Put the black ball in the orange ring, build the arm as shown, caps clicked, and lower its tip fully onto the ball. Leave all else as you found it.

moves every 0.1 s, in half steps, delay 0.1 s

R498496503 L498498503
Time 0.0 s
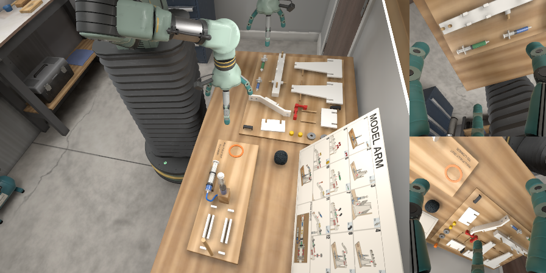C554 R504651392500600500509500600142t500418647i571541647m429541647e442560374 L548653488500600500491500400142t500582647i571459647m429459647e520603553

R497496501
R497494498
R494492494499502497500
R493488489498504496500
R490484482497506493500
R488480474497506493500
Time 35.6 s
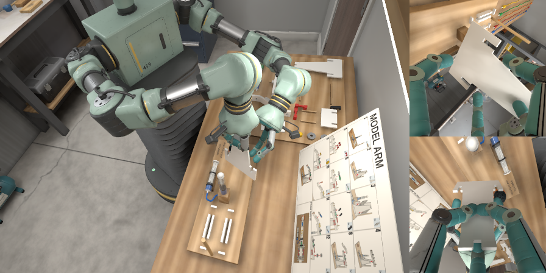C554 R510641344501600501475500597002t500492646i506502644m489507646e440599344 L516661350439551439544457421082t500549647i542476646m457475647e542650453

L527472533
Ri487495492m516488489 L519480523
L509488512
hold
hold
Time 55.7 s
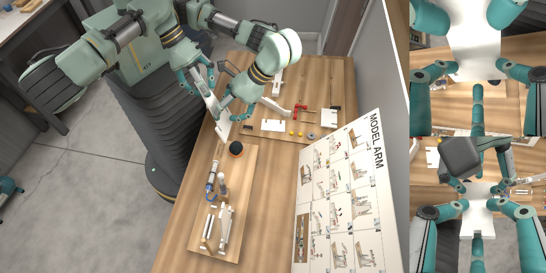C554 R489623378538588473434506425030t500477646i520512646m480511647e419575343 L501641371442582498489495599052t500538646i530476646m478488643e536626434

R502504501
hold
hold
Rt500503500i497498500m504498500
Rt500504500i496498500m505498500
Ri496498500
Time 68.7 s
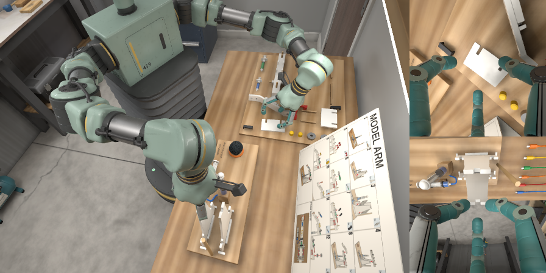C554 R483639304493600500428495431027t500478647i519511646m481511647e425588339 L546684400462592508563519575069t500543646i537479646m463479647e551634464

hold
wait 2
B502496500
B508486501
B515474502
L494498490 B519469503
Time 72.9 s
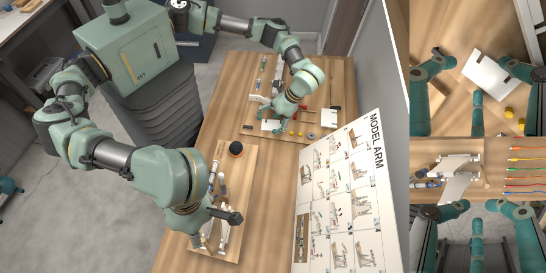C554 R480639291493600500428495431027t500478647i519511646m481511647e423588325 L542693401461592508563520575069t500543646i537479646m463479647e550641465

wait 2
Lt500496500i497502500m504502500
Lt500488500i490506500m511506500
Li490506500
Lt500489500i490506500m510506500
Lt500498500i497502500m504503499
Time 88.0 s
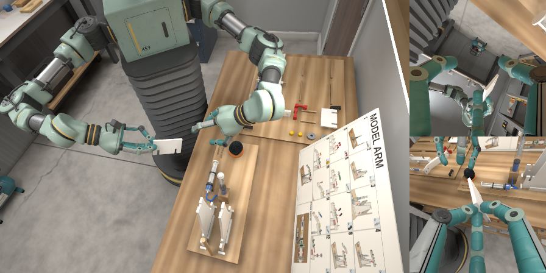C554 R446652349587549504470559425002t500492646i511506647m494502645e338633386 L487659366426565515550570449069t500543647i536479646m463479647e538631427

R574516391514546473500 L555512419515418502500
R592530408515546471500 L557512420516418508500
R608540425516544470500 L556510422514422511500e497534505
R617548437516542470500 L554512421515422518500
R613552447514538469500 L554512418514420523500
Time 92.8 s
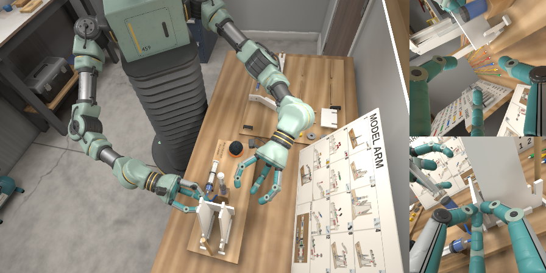C554 R480679318592521466464582455002t500492646i511506647m494502645e373663386 L516666320443546432521589541069t500543647i536479646m463479647e534647429

hold
hold
hold
R499506502
R499516502
R501520503
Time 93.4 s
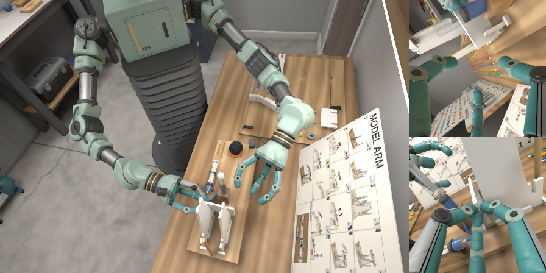C554 R480680318592521466464582455002t500492646i511506647m494502645e374663386 L515666320443546432521589541069t500543647i536479646m463479647e534647429

R500516504t500509495i486492492m512494493
Rt500503499i495497498m504498498
R498500503t500499500i501500500m499500500
Rt500498500i502501500m498501500
Rt500497499i502502499m497502499
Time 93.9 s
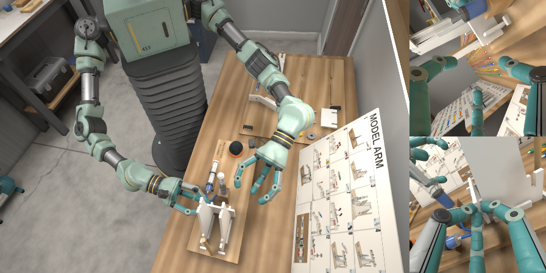C554 R480684318592521466465582455005t500491647i513507648m493502646e375666387 L516666320443546432521589541069t500543647i536479646m463479647e534647429

Rt500496499i503502499m497503499
Rt500493500i505503499m493505500
Ri503502500m494505502
Ri501500500
Ri499499500
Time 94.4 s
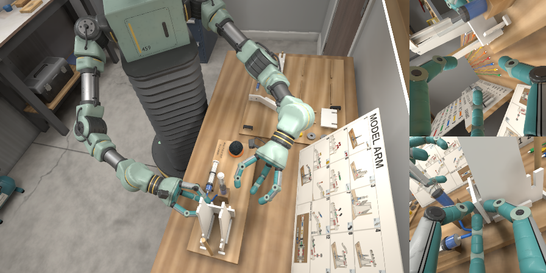C554 R481684318592521466464582455018t500483646i517510647m486507646e376666387 L516666320443546432521589541069t500543647i536479646m463479647e534647429

Rm499501500
Rt500499500m499501500
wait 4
R495494504
R491494507
R480492509
R470490515
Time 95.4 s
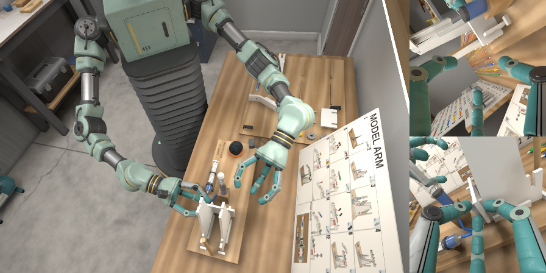C554 R480684318592521466464582455020t500482646i516509647m485509647e375666387 L516666320443546432521589541069t500543647i536479646m463479647e534647429

R462488517
R461486519
R466488517
R476490513
R485494510
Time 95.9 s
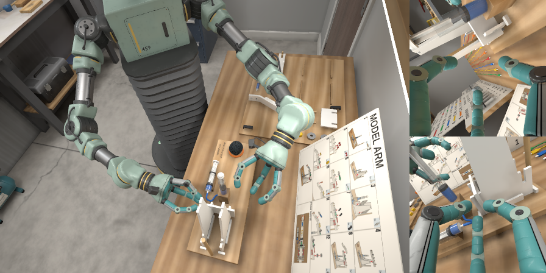C554 R473682321592521466464582455020t500482646i516509647m485509647e366665388 L515666320443546432521589541069t500543647i536479646m463479647e534647429

hold
hold
hold
R498482511
R496468519
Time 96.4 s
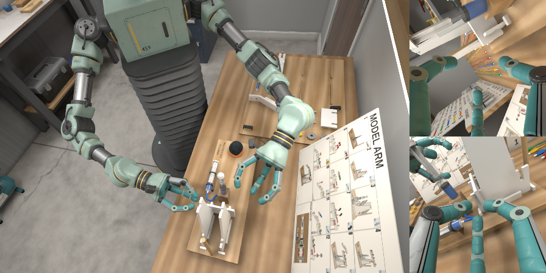C554 R471682321592521466464582455020t500482646i516509647m485509647e364665388 L516666320443546432521589541069t500543647i536479646m463479647e534647429

R488450535
R484444554
R479452567
R478466576
R481482575
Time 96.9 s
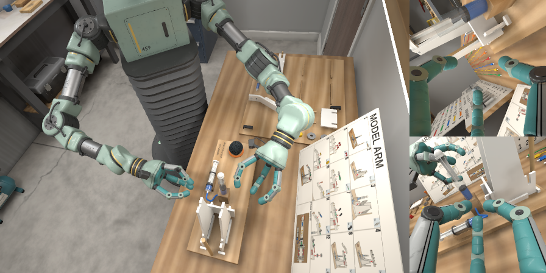C554 R468673330592521466464581454020t500482646i516509647m485509647e354655386 L515666320443546432521589541069t500543647i536479646m463479647e534647429

R484490565
R487494548
R493494528
R498496515
R500496507
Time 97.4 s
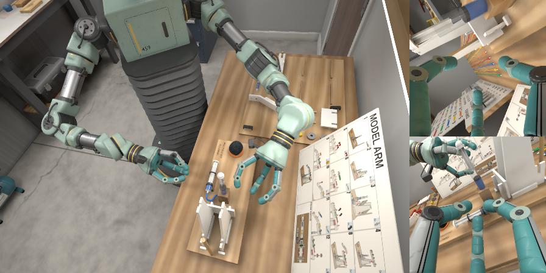C554 R465672340592521466464582455020t500482646i516509647m485509647e347660391 L515666320443546432521589541069t500543647i536479646m463479647e534647429

hold
hold
B500500503
B500500515
B501500534
B501500550
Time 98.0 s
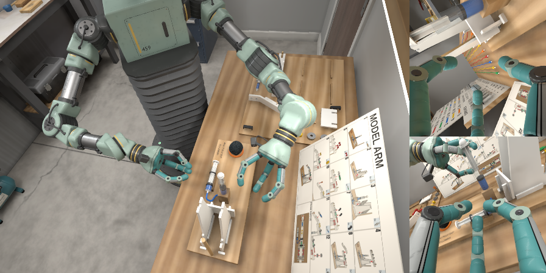C554 R472672342593521470467582453020t500482646i516509647m485509647e352660387 L523666324446546429520588542069t500543647i536479646m463479647e537647434

B501500557
B501500556
B501500547
B501500530
hold
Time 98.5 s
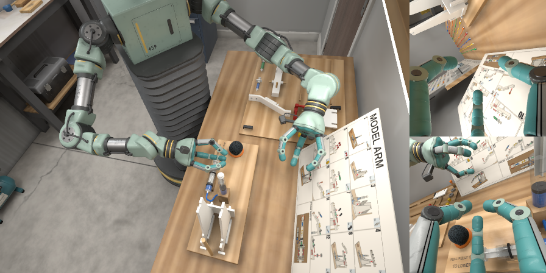C554 R497672351597521487475582448020t500482646i516509647m485509647e370660376 L551666342459546421512589545069t500543647i536479646m463479647e545647451

hold
hold
hold
hold
hold
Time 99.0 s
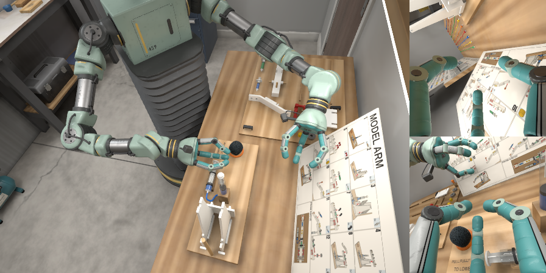C554 R498672352597521487475582448020t500482646i516509647m485509647e372660375 L552666343459546421512589545069t500543647i536479646m463479647e546647454

L507496516499502495500
L517496531500504488500
L538496558500508477500
L555496579499512467500
L570496598499516460500
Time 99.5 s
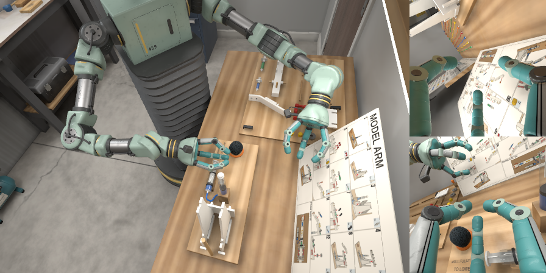C554 R498672351597521487475582448020t500482646i516509647m485509647e372660375 L556666348461549422521587544069t500543647i536479646m463479647e549647457

L574496607500520458500
L577496609501522456500
L577494609501522456500
L577494609502524454500
L577496609503524455500
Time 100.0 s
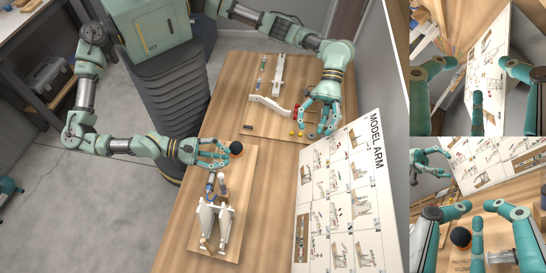C554 R498672352597521487475582448020t500482646i516509647m485509647e372660375 L573666371468560427553575539069t500543647i536479646m463479647e561644475

L576502606502526457500
L574512602504526458500
L570532598506526459500
L564550592506528459500
L557566583506528462500
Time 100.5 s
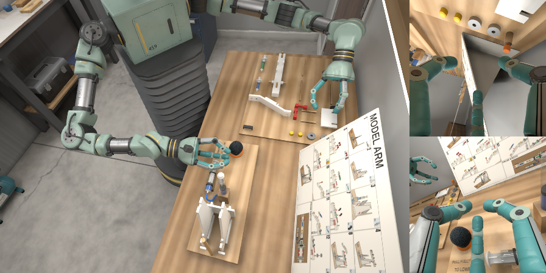C554 R498672352597521487475582448020t500482646i516509647m485509647e372660375 L591671395477572435583550526069t500543647i536479646m463479647e568639493

L551570575505526464500
L540558559506520471500
L528540542503514479500
L513520524503508488500
hold
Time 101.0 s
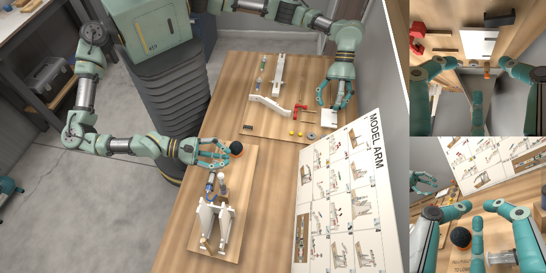C554 R498672352597521487475582448020t500482646i516509647m485509647e372660375 L600683407483578440594532515069t500543647i536479646m463479647e568640499

L498498503501502498500
hold
L496496500
hold
L495500497
L492506490
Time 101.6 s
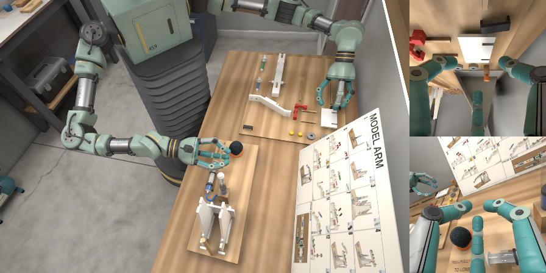C554 R498672352597521487475582448020t500482646i516509647m485509647e372660375 L600684407483579441594531514069t500543647i536479646m463479647e568640500

L490514482
L488522477
L488528474
L487530476
L489526479
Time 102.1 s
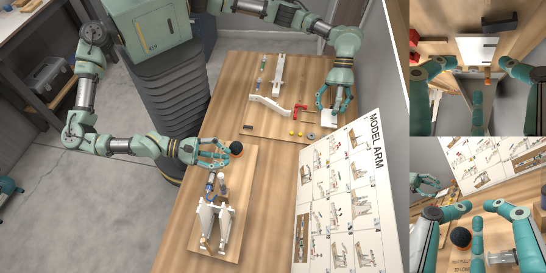C554 R498672352597521487475582448020t500482646i516509647m485509647e372660375 L599687403483579441594531514069t500543647i536479646m463479647e567642496

L490518485
L494512490
L494506494
hold
hold
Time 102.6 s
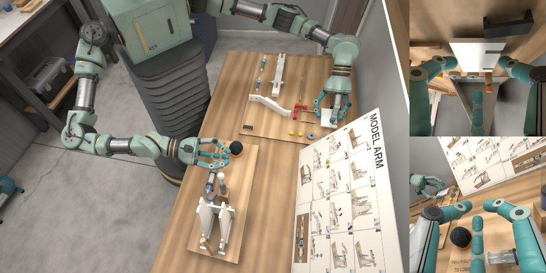C554 R498672352597521487475582448020t500482646i516509647m485509647e372660375 L597692400483579441594531514069t500543647i536479646m463479647e566645492

hold
Lt500491500i493504501m508504500
Lt500488500i490506501m511506500
Lt500487500i490506500m511506500
Lt500498499i497504498m501501499
Lt500495498i493509497m503502498
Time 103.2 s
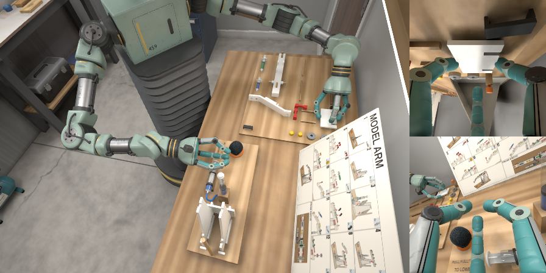C554 R498672352597521487475582448020t500482646i516509647m485509647e372660375 L597692400483579441594531514057t500537648i533478648m472483647e566645492

Lt500492496i488512494m506504496
Lt500489496m509505496
Lt500487496i487512495m508505497
Lt500487497i489513496
Li490514496m502501500
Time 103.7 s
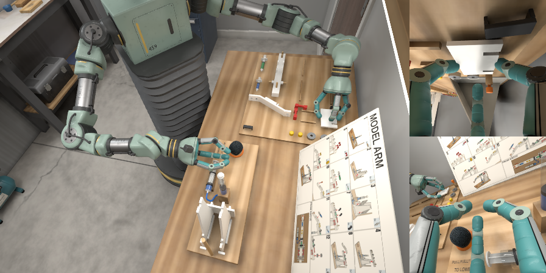C554 R498672352597521487475582448020t500482646i516509647m485509647e372660375 L597692400483579441594531514049t500537646i530478646m480488643e566645492

Li489511497
hold
hold
R509488508497496505500t500498500i501501500m498501500 L497494501
R523476516496490511500 L497490501
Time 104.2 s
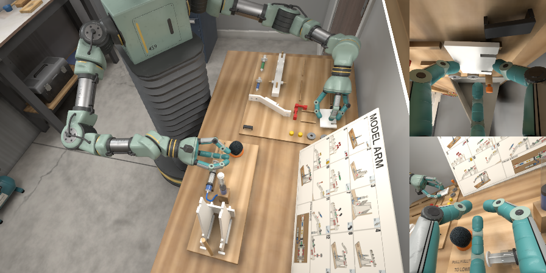C554 R498672352597521487475582448020t500482646i516509647m484509647e372660375 L597692400483579441594531514045t500533646i528477647m481489643e566645492

R543456533491480518500 L497482501t500492498i490514495
R557444548489472526500 L496474502
R561434569488462528500 L496460502
R556434585488454528500 L493448503
R545434601488446523500 L485438502498504503500
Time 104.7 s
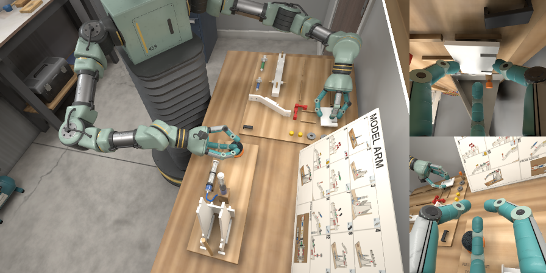C554 R508664359594534500473575439024t500480646i517510647m483510647e382646368 L597689400483579441594531514045t500534646i528477647m481489643e567643493

R534434611488440521500 L466436503498508508500
R519438616489436514500 L439440501497516517500
R509442610490438508500 L414444500496524523500
R501456589493450503500 L398450500495528527500
R496470561496464502500 L392454501494528526500
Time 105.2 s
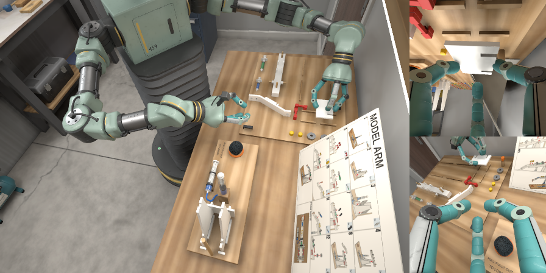C554 R515651385579548538496566425024t500480646i517510647m483510647e398631365 L586676400469575442591540504045t500534646i528477647m481489643e568639495

R497484533 L388454501493530528500
R496492514500492500500 L385454501493530531500
L383452500493530531500e491520480
L383454500493530531500
L382454499490532532500
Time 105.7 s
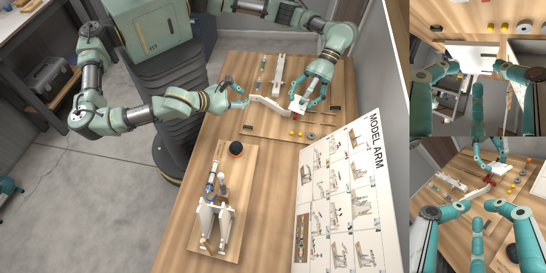C554 R514648391574549546504565424024t500480646i517510647m483510647e401630365 L564667400445564447581557485045t500534646i528477647m481489643e568640494

L383454500490530532500
L388454501492528530500
L397458501491526527500
L417466502494522522500
L439476501494516518500
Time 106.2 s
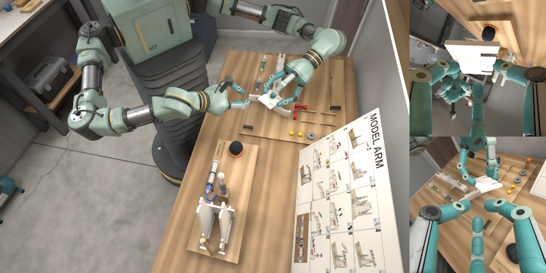C554 R514648391574549546504565424024t500480646i517510647m483510647e401630365 L540657399422546458561571465045t500534646i528477647m481489643e565646490

L465486500
hold
hold
L496496502
hold
hold
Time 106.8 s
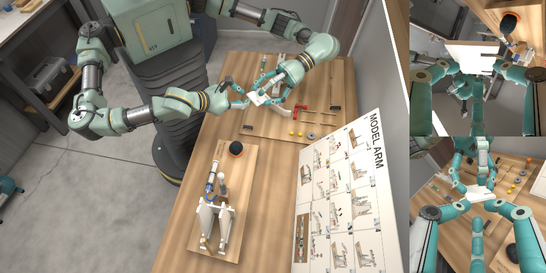C554 R514648391574549546504565424024t500480646i517510647m483510647e401630365 L532654399416539462553575459045t500534646i528477647m481489643e564648488

hold
R496498500 L497498501
L498498499
R496498500
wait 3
R502498501498494499500 Li490515495
